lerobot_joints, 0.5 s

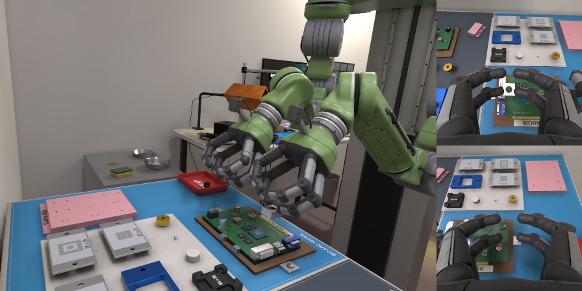R joints -28 -22 72 63 132 86 -85, 603 -30 90, 72 -4 -69, -6 -100 0, 24, tips 18 -20 131, 18 20 131, -18 20 131, -18 -20 130. L joints -11 1 19 109 145 98 -115, 612 115 95, 73 -6 -68, -8 -100 0, 9, tips 18 13 131, 18 -13 131, -18 -16 132, -18 16 132. Torso joints 681. Base. Camera 947 415 289, -60 -77 -23, -80 60 7
{"right_j1.pos": -27.7, "right_j2.pos": -22.0, "right_j3.pos": 71.8, "right_j4.pos": 63.0, "right_j5.pos": 131.9, "right_j6.pos": 86.3, "right_j7.pos": -85.0, "right_grip.pos": 19, "right_thumb_x.pos": 18.4, "right_thumb_y.pos": -20.1, "right_thumb_z.pos": 130.7, "right_index_x.pos": 18.4, "right_index_y.pos": 20.2, "right_index_z.pos": 130.7, "right_middle_x.pos": -18.4, "right_middle_y.pos": 19.6, "right_middle_z.pos": 130.8, "right_ring_x.pos": -18.4, "right_ring_y.pos": -19.7, "right_ring_z.pos": 130.4, "left_j1.pos": -11.2, "left_j2.pos": 0.8, "left_j3.pos": 18.7, "left_j4.pos": 109.5, "left_j5.pos": 145.0, "left_j6.pos": 98.3, "left_j7.pos": -115.0, "left_grip.pos": 7, "left_thumb_x.pos": 18.4, "left_thumb_y.pos": 12.7, "left_thumb_z.pos": 130.7, "left_index_x.pos": 18.4, "left_index_y.pos": -12.5, "left_index_z.pos": 130.7, "left_middle_x.pos": -18.4, "left_middle_y.pos": -16.3, "left_middle_z.pos": 132.1, "left_ring_x.pos": -18.4, "left_ring_y.pos": 16.3, "left_ring_z.pos": 132.1, "t1.pos": 680.6, "forward.pos": 0.0, "left.pos": 0.0, "turn_left.pos": 0.0}

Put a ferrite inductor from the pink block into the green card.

{"right_j1.pos": -13.0, "right_j2.pos": -34.7, "right_j3.pos": 75.8, "right_j4.pos": 75.2, "right_j5.pos": 142.4, "right_j6.pos": 83.6, "right_j7.pos": -97.6, "right_grip.pos": 19, "right_thumb_x.pos": 18.4, "right_thumb_y.pos": -20.0, "right_thumb_z.pos": 130.7, "right_index_x.pos": 18.4, "right_index_y.pos": 20.3, "right_index_z.pos": 130.6, "right_middle_x.pos": -18.4, "right_middle_y.pos": 19.8, "right_middle_z.pos": 130.8, "right_ring_x.pos": -18.4, "right_ring_y.pos": -19.8, "right_ring_z.pos": 130.3, "left_j1.pos": -23.2, "left_j2.pos": 3.2, "left_j3.pos": 15.8, "left_j4.pos": 103.9, "left_j5.pos": 139.2, "left_j6.pos": 93.1, "left_j7.pos": -102.3, "left_grip.pos": 7, "left_thumb_x.pos": 18.4, "left_thumb_y.pos": 12.6, "left_thumb_z.pos": 130.8, "left_index_x.pos": 18.4, "left_index_y.pos": -13.2, "left_index_z.pos": 130.3, "left_middle_x.pos": -18.4, "left_middle_y.pos": 12.8, "left_middle_z.pos": 109.2, "left_ring_x.pos": -18.4, "left_ring_y.pos": -12.8, "left_ring_z.pos": 109.2, "t1.pos": 680.6, "forward.pos": 0.0, "left.pos": 0.1, "turn_left.pos": 0.0}
